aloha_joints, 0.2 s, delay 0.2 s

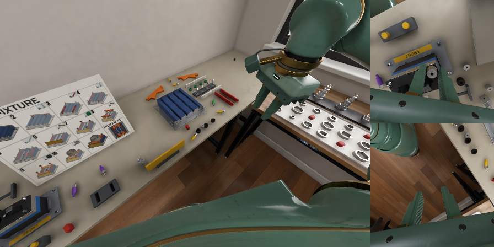R joints 90 71 -59 136 -126 140 -74, 308 -290 297, 0 -1 -100, 100 -3 0, 34. L joints 72 113 -94 118 107 -75 17, 226 540 100, 0 0 -100, 18 98 0, 23. Torso joints 373. Base. Camera 126 -19 552, 59 -15 -80, -25 -97 0
[1.257, 1.964, -1.633, 2.064, 1.868, -1.313, 0.294, 0.21, 1.566, 1.239, -1.036, 2.381, -2.205, 2.436, -1.298, 0.31, 0.373, 0.000, 0.000, 0.000]

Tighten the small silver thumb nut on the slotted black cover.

[1.211, 1.960, -1.603, 2.065, 1.871, -1.296, 0.792, 0.12, 1.566, 1.240, -1.036, 2.382, -2.204, 2.437, -1.298, 0.31, 0.373, 0.000, 0.000, -0.001]
